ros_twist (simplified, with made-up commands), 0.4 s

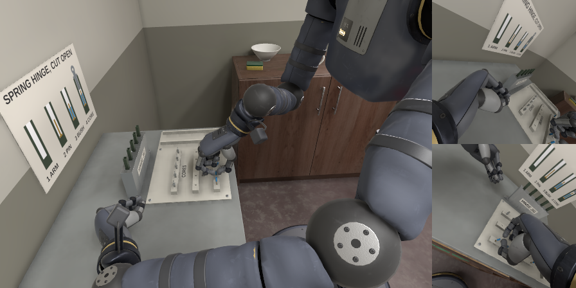R 416 36 39, 0 0 -100, 100 -2 0, 0, tips 17 37 106, 19 56 108, 6 43 74, -10 40 66, -22 39 59. L 592 139 68, -37 -86 -34, -92 40 0, 0, tips 14 -39 123, 22 -48 125, 4 -49 125, -12 -51 122, -28 -53 110. Base. Camera 436 547 499, -4 -81 -58, -100 7 -3

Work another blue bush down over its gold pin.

right_twist: {linear: {x: 0.001, y: 0.009, z: -0.004}, angular: {x: 0.00, y: 0.00, z: 0.00}}
right_gripper: {position: 0.000}
right_thumb: {thumb_x: 0.000, thumb_y: 0.006, thumb_z: 0.000}
right_index: {index_x: 0.000, index_y: -0.010, index_z: 0.001}
right_middle: {middle_x: 0.000, middle_y: 0.000, middle_z: 0.000}
right_ring: {ring_x: 0.000, ring_y: 0.000, ring_z: 0.000}
right_little: {little_x: 0.000, little_y: 0.000, little_z: 0.000}
left_twist: {linear: {x: 0.000, y: 0.000, z: 0.000}, angular: {x: 0.00, y: 0.00, z: 0.00}}
left_gripper: {position: 0.000}
left_thumb: {thumb_x: 0.000, thumb_y: 0.000, thumb_z: 0.000}
left_index: {index_x: 0.000, index_y: 0.000, index_z: 0.000}
left_middle: {middle_x: 0.000, middle_y: 0.000, middle_z: 0.000}
left_ring: {ring_x: 0.000, ring_y: 0.000, ring_z: 0.000}
left_little: {little_x: 0.000, little_y: 0.000, little_z: 0.000}
cmd_vel: {linear: {x: 0.000, y: 0.000}, angular: {z: 0.000}}
